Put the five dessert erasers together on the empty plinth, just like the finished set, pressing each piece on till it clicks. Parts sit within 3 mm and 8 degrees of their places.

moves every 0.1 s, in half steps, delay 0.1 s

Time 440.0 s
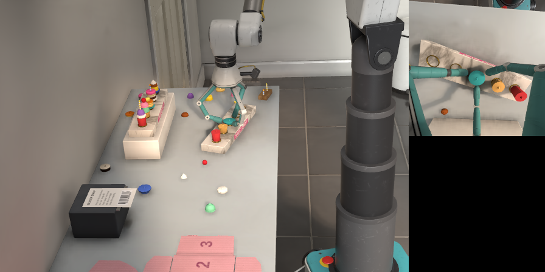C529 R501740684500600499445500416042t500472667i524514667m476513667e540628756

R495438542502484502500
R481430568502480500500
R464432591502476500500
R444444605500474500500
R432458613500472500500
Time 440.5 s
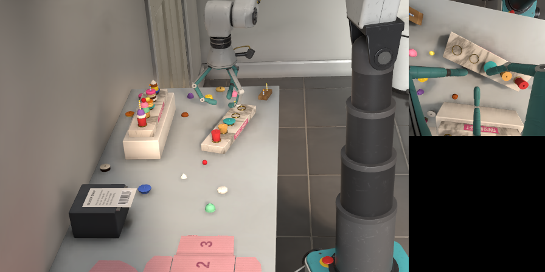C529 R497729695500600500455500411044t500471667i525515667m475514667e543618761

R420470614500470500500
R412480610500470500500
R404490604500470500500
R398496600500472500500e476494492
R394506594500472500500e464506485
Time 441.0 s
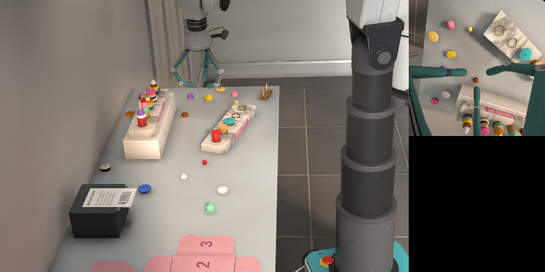C529 R480725717500600500474500403044t500471667i525515667m475514667e546608765

R388512588502472502500
R386520578502470502500
R381528570502470502500
R385538556502472502500
R395550538500474502500
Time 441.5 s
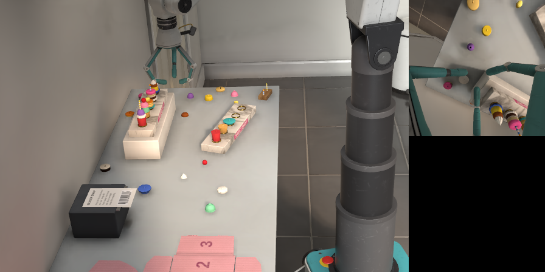C529 R455730735500600499495499400044t500471667i525515667m475514667e534614758

R422556520502478502500
R454554507
R482540502
R496524500
hold
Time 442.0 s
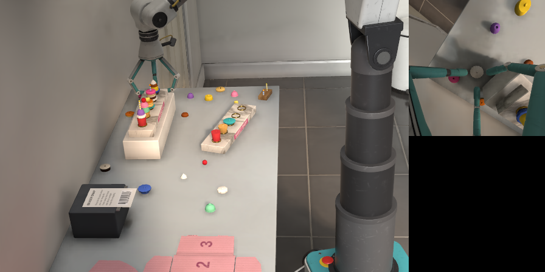C529 R445739738500600500505500400044t500471667i525515667m475514667e526621751

R502502498500500500500
hold
hold
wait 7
R504512498
R504526498
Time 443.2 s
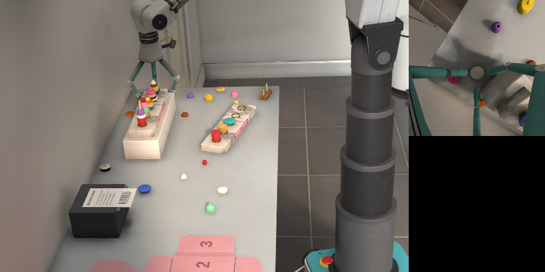C529 R445740738500600500505500400044t500471667i525515667m475514667e525622750

R504536496
R502532498t500502500i498499500m502499500
R502524498t500505500i496497500m504498500
R502514498
Rt500505500i496498500m504498500
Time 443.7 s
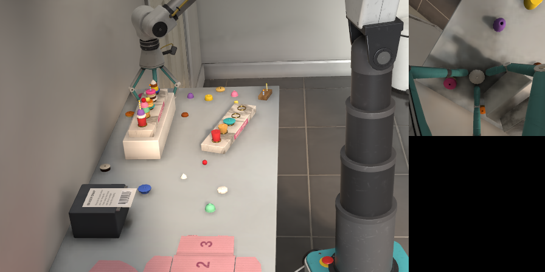C529 R445746738500600500505500400040t500474667i523513667m477513667e524625747

R502502498t500505500i496498500m504498500
Rt500504500i496498500m504498500
Rt500501500i499499500m501499500
R504498498t500502498i496498498m503498498
hold
R504490498
R502478498
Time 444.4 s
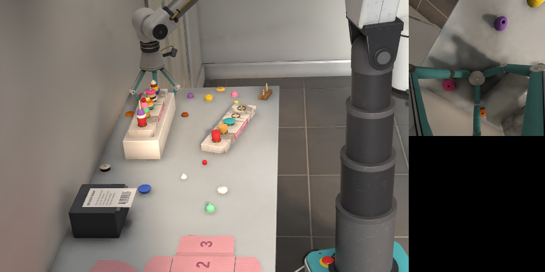C529 R445748738500600500505500400031t500478667i519511667m481511667e524626747

R504454498
R506426498
R526412491500508500500e531446543
R560414477500516500500
R593430460500524500500
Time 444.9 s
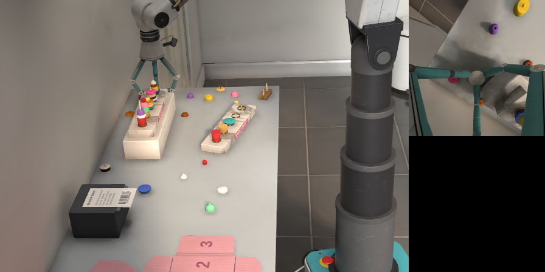C529 R446737737500600500503500400031t500478667i519511667m481511667e526621751

R617446448500530500500
R625458440500532500500
R625466434498532498500
R625472430498532498500
R623476426498532498500
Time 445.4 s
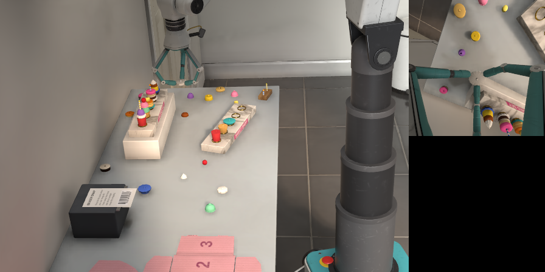C529 R468728727499600500483500401031t500478667i519511667m481511667e540611762

R623480424500532500500
R620482420500532500500
R616486416500532500500
R614490412498532498500
R606496410498530498500
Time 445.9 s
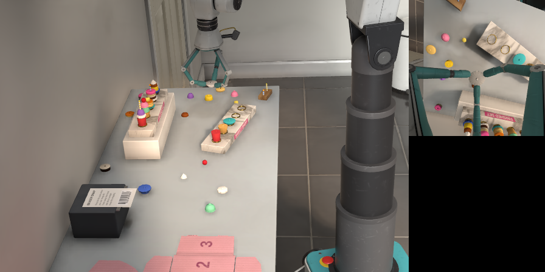C529 R494724710499600501460500408031t500478667i519511667m481511667e549606767

R592504410498528498500
R566512419498524500500
R535520439500520500500
R513520462
R502514480
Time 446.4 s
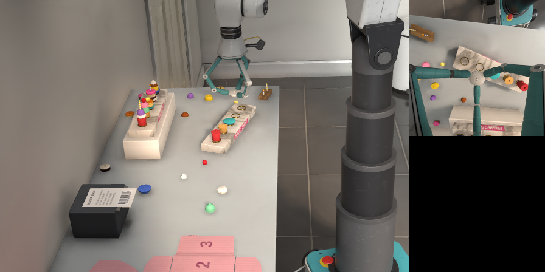C529 R506727696500600500446500416031t500478667i519511667m481511667e548612765

hold
R500500498500502500500
hold
R502498498
hold
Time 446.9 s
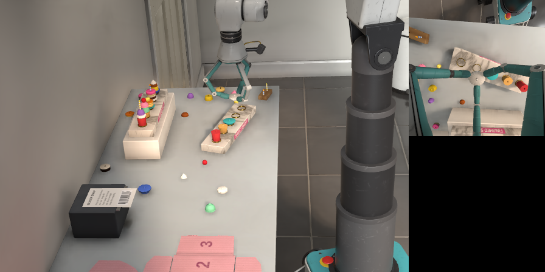C529 R506728695500600500445500417031t500478667i519511667m481511667e547613764

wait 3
R502512500
R502530500e494506496
R504550500
R502560500
R502556498
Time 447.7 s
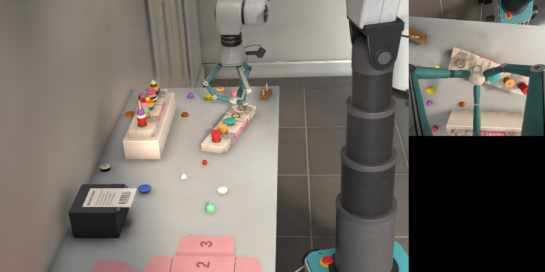C529 R506732695500600500445500417031t500478667i519511667m481511667e546615763

R502544500
R504530498
R502518500
R502510498
hold
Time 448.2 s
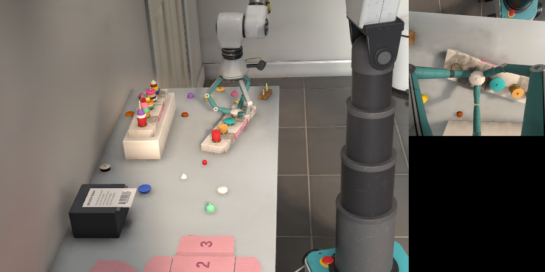C529 R506741695500600500445500417031t500478667i519511667m481511667e545620761

R502502498
R502500498
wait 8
Rt500501500i498499499m502499499
Rt500499500i499500500m501500500
Ri501500500m499500500
Rt500498500i502501500m498501500
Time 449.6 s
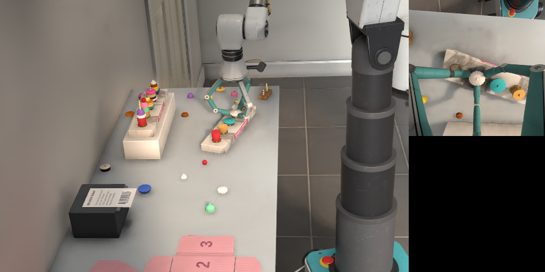C529 R506742695500600500445500417034t500477667i520512667m480512667e545620761

Rt500498500i502501500m498501500
Rt500497500i502502500m498502500
Ri502501500m498501500
Rt500498500
hold
Rt500499501
R502494498
R502490498
R500482496
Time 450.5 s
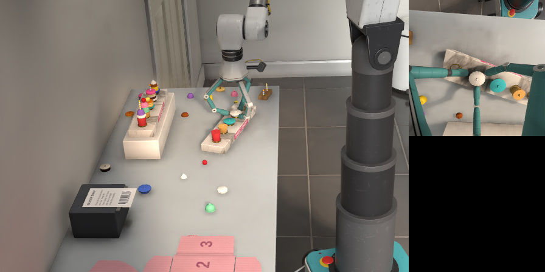C529 R506741695500600500445500417040t500473668i523513667m477513667e545620761

R496474488
R481466470t500499500i501501500m499501500
R461458447
R440456419500502500500
R428460399
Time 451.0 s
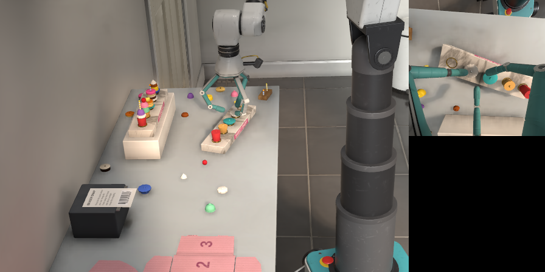C529 R501735688500600500445500417042t500472668i524514667m476514667e541622759

R418466386
R416472382500502500500e412552424
R414476380
R412480378500504500500
R412484378
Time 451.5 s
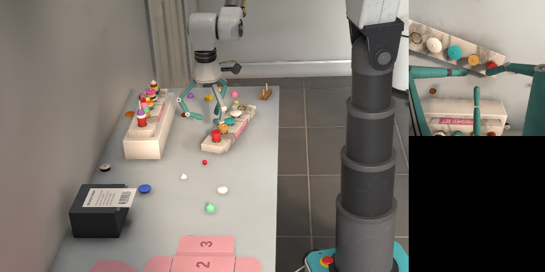C529 R484730666500600500443500418043t500472668i524514667m476514667e524633744

R412488378
R414492378500502502500
R414494378500502502500
R412498378500504502500
R412502378
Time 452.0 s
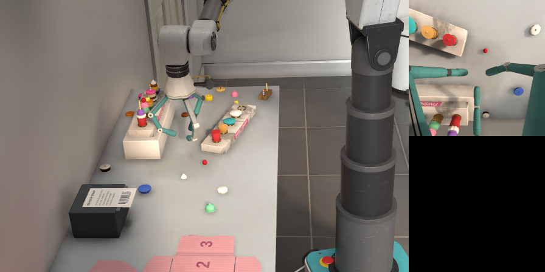C529 R468729644500600500442500419043t500472668i524514667m476514667e512639726

R412508378e441508369
R412514378500502502500
R418524386
R424536393500502502500
R440542415
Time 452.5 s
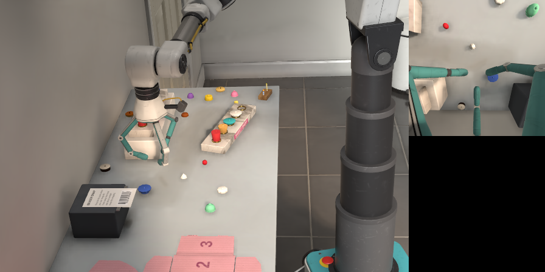C529 R450732621501600500441501420043t500472668i524514667m476514667e500641698

R459544441
R479536468
R492520486
hold
hold
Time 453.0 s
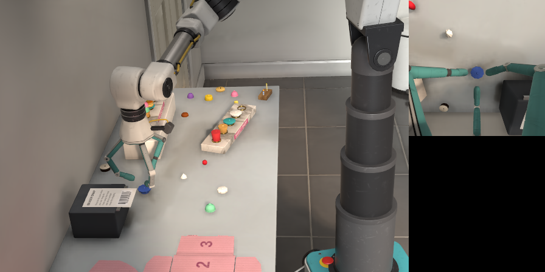C529 R442739611500600500440500420043t500472668i524514667m476514667e498643681

R502500498
hold
hold
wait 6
R502514498
R504528498
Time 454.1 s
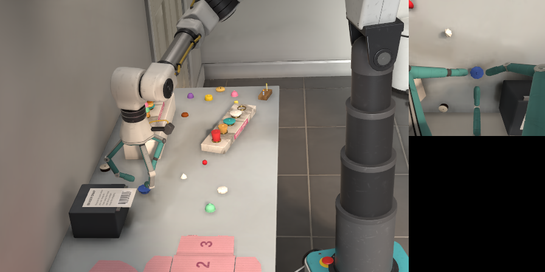C529 R442740611500600500440500420043t500472668i524514667m476514667e498643681

R504536498
R502532500t500503500i498499500m502499500
R502524500t500505500i496497500m504498500
R502518500t500505500m504498500
Rt500505500i496497500m504498500
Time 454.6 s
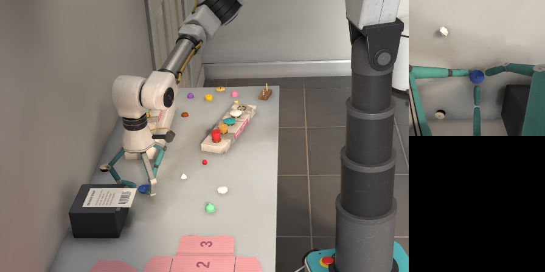C529 R442746611500600500440500420038t500475668i522513667m478513667e499645678

Rt500505500i496498500m504497500
Rt500501500i496498500m500500501
Rt500502498i498499498m502499499
Rt500503498i497498498m504498498
Ri498499498m503498498
Rt500502499i498499499m502498499
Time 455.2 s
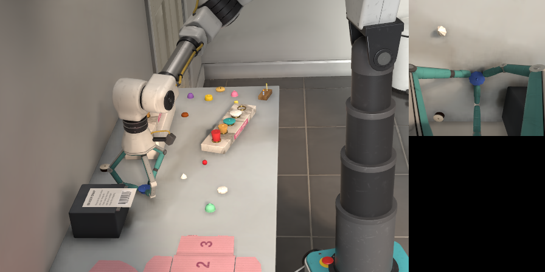C529 R443747611500600500440500420030t500479667i519510667m481511667e500646678

R502496498
R502484500
R506468504
R523452528e493486560
R543444555
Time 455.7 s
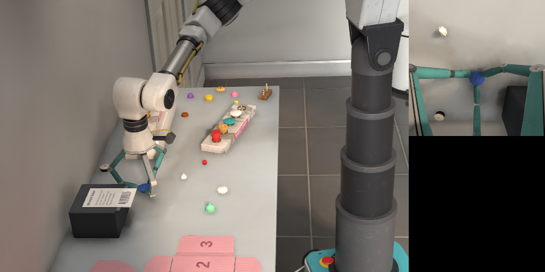C529 R443746611500600500440500420030t500479667i519511667m481511667e499645679

R564444585
R576448605500498500500i497498499m503498499
R584456612t500503499
R586462616
R588466618500498498500m504498498
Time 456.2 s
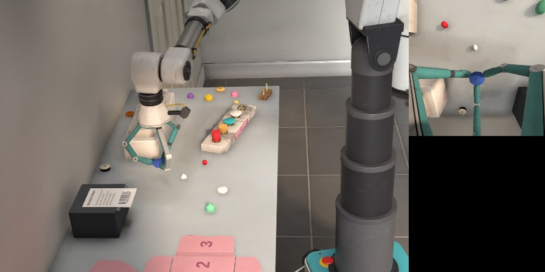C529 R454736627499600500441499420030t500479667i518510667m481511667e502643703

R588470618e555468633
R588472618500498498500
R590474618
R590476620502496498500
R590478620
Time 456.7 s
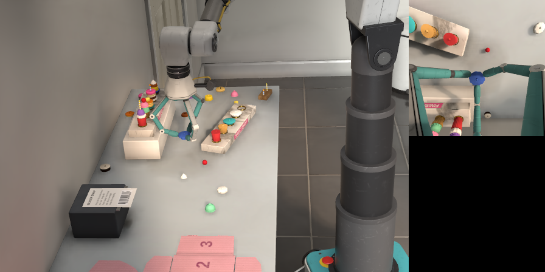C529 R471730651499600499442499419030t500479667i519511667m481511667e514638730

R588480620
R588482620500498500500
R590484620500498500500
R590486620
R590488618500498498500
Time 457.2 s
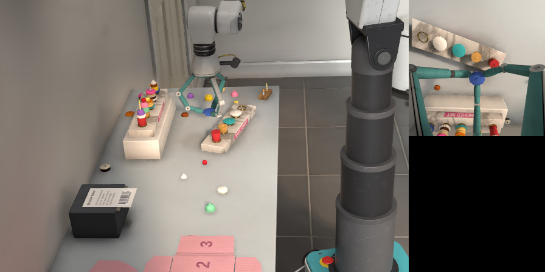C529 R488727675499600500443499418030t500479667i519511667m481511667e531627751

R588490618
R586496612500498498500
R578500604
R564506583502498500500
R543510559502498500500
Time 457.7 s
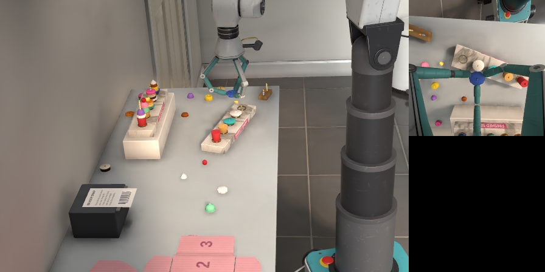C529 R506726698500600500444500417030t500479667i519511667m481511667e549609766

R527510531
hold
hold
hold
hold
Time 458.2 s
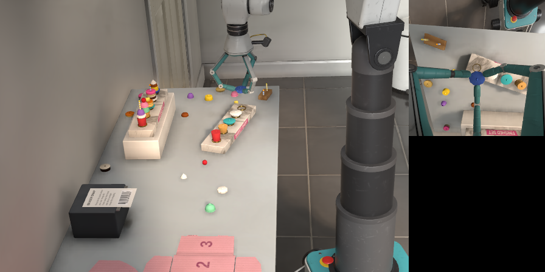C529 R511727706500600500445500417030t500479667i519510667m481511667e554604768

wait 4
R502514498
R502530500
R502550500
R502560500
R502556500
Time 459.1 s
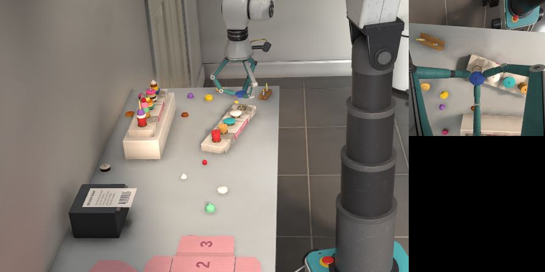C529 R511732706500600500445500417030t500479667i519510667m481511667e553606768

R504546498
R502530498
R502518498
R502510498
hold
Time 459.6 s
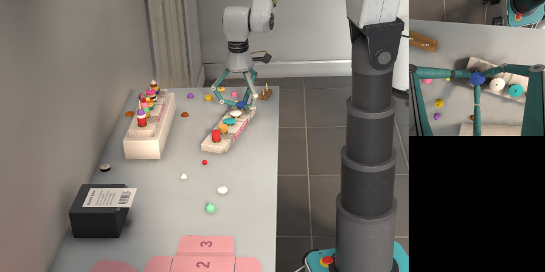C529 R511741706500600500445500417030t500479667i519510667m481511667e551612766

hold
R502500498
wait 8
Rt500501499i498499499m502499499
Rt500499500i499500500m501500500
Ri501500500m499500500
Rt500498500i502501500m498501500
Rt500498500i502501500m498501500
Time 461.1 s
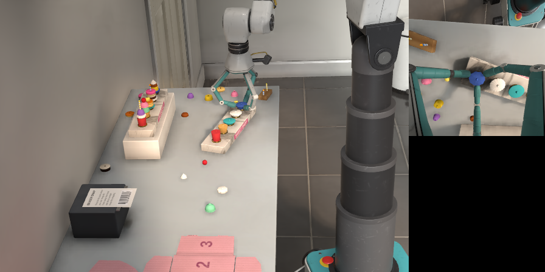C529 R511741706500600500445500417032t500478667i519511667m480512667e551613766

Rt500497500i503502500m498502500
Rt500497500m498501500
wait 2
Rm499500500
R502494498
R502490500m500500501
R502484496
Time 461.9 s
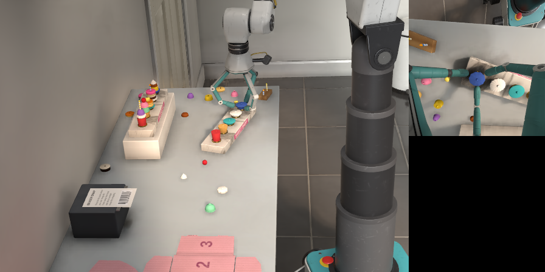C529 R511741706500600500445500417040t500474667i523513667m477513667e551613766

R500476488
R495470466t500501500i499500500m501499500
R491464436t500503499i496498499m504497498e476514488
R484466404500502500500t500501500i499500500m501499499
R480470378t500503499i496498499m504498499
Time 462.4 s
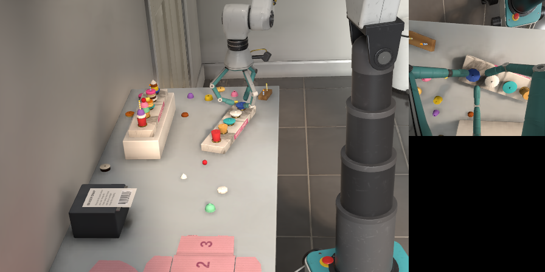C529 R510737702500600500445500417037t500475667i522512667m479512667e550613765

R477478364500502500500t500500501i501500501m499501501
R475484358500502500500i501500501
R475490356
R475492356500502500500
R475496354500502500500e428580409
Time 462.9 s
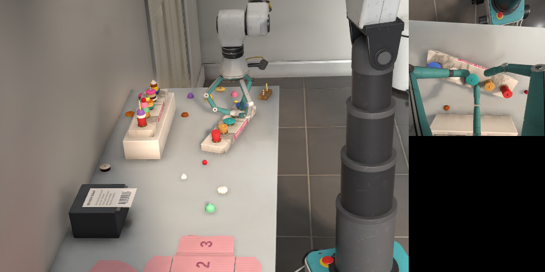C529 R505733677500600500444500417035t500476668i521512668m479512667e538628755

R475498354500504500500e430574401
R475502354e432568395
R477504356e438564389
R477506356500502502500e442558385
R477508356
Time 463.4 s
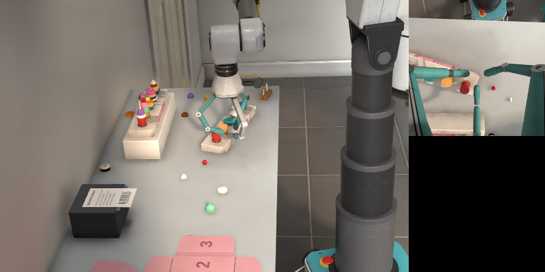C529 R500733649500600500442500419035t500476668i521512668m479512667e524643734

R475510356500502502500
R475512356500502500500
R475516360
R477520370498504502500
R484524392
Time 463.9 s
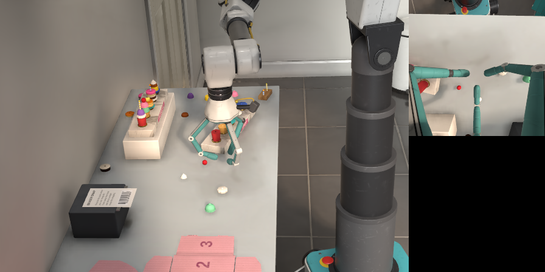C529 R494736621500600501441501419035t500476668i521512668m479512667e514653709

R488524420
R493520450
R498512476500500500500
hold
hold
